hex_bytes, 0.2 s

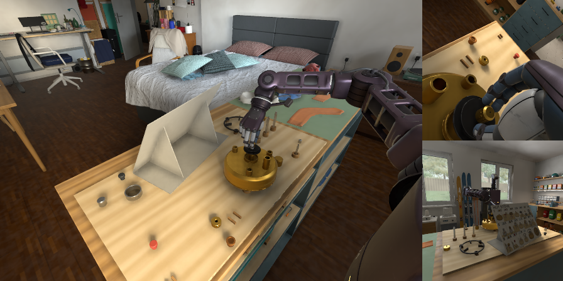R 135 407 562, -1 100 0, -58 0 -82, 23, tips 13 22 104, 20 57 105, 5 57 105, -8 34 56, -18 33 50. Base. Camera 573, -1 58 82, 100 1 0

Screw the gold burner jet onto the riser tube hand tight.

7FC8088087F67FA758B98800800800800800800800800800800800800800800800800800800
